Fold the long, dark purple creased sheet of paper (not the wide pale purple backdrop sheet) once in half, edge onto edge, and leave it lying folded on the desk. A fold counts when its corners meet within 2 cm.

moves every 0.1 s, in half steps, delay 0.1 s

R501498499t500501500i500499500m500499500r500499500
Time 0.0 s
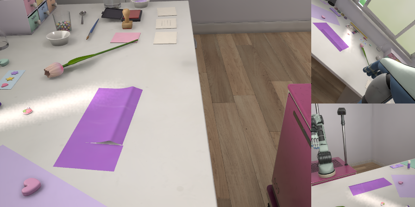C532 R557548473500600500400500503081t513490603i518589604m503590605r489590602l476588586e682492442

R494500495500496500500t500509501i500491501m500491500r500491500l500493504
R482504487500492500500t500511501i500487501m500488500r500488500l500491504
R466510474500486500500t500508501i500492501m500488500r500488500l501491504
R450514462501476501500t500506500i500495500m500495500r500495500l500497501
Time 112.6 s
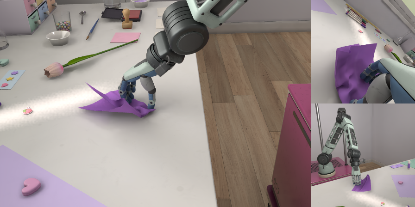C532 R484610420498600497408499539046t513511604i518568605m504569606r490569602l477571591e586493400

R508460500499502501500t500499500m499500500
R518452492499510499500m499499500
R528454485497516494500
R532460478495518493500
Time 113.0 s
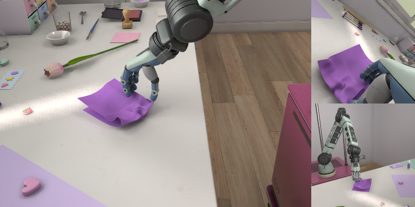C532 R488601418500600496411502545047t512510604i518568605m503569606r490569602l477571591e595490400

R533466473495518490500
R530474465495518490500
R527480462495516490500
R517488470495512493500
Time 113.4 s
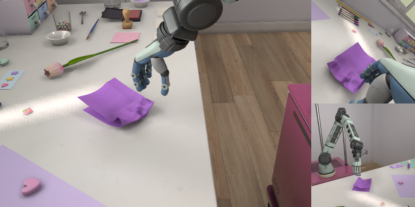C532 R494596411506599492418509556047t512510604i518568605m503569606r490569602l477571591e602490397

R511492480496508496500e509504487
R507496490e505504491
hold
hold
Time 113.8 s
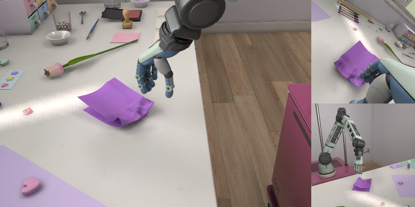C532 R495595408507599490420512559047t512510604i518568605m503569606r490569602l477571591e604490396

hold
R494498503501500501500
R483498506503502503500
R472500510504504504500
R462502514504506504500
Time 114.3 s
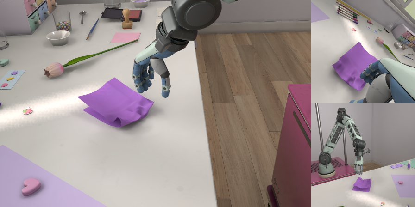C532 R491595409506599492421510560047t512510604i518568605m503569606r490569602l477571591e601492393

R458506519505506507500
R460508520505506507500
R464516521506504505500
R471520520503500506500
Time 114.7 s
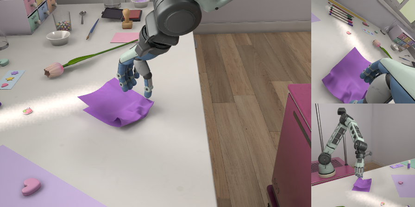C532 R482598414501600495423504564047t512510604i518568605m503569606r490569602l477571591e593497388

R481522518502500504500
R491522513
R496524507501500501500
R500524503
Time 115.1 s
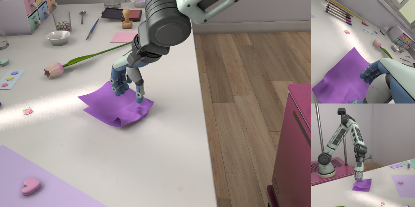C532 R479603416499600496423502564047t512510604i518568605m503569606r490569602l477571591e588500386

R503522500501500501500
R501520499
R501518499
R501514501500500503500
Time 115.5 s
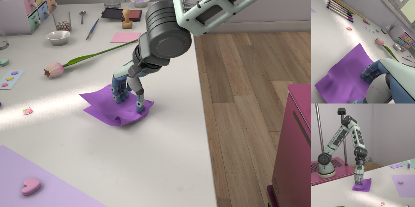C532 R479608416499600497423501564047t512510604i518568605m503569606r490569602l477571591e586503384

R503514500
R503514500
R501510501t501501501
R503510500
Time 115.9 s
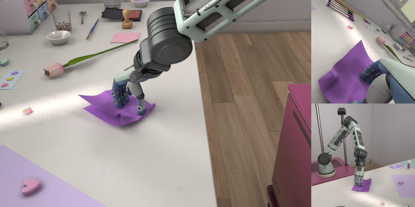C532 R479610417498600497423500564048t512508604i518568605m503568605r490569602l477571591e585504383

R503510500t501503501
R503512500
Ri500501500
Rt500502500i500499500r500498500l500498500
Rt500505500i500497500m500499501r500494500l500494500
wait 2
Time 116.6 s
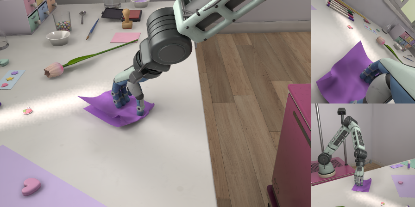C532 R479611417498600497423500564047t512508605i518568605m503568605r490565602l477567591e585504383

R503504500
R504494498
R504478498i500498500m500498500r499499500l500498500
R506462497t500503500i500498500m500497500r499497500l500497500
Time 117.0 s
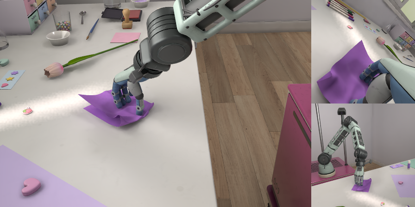C532 R479610416498600497423500564042t513512605i518565605m503568606r490563602l477565591e586503383

R515454489500500497500l500497500
R526456481498500496500t500497500i500504500m500502500r500507500l500507500
R531460472496500496500r500508500
R520476481l500507500
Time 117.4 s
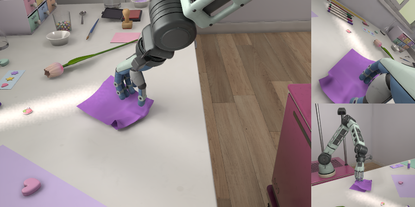C532 R483601413500600496423502564041t513513605i518566605m503566605r489564602l477566592e594498386

hold
hold
hold
hold
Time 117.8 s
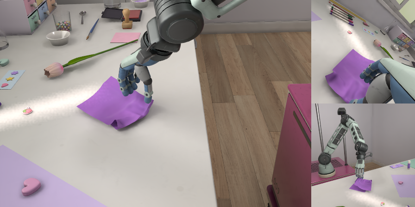C532 R484599411501600495423503564045t512510605i518568605m503568605r489569602l477570591e595498386

hold
R508494497t500498500i500502500m500502500r500502500l500502500
R517492494499500499500t500490500i500510500m500510500r500510500l500507499
R526488486497502497500t500482499i500518500m500518500r501515500l500513497
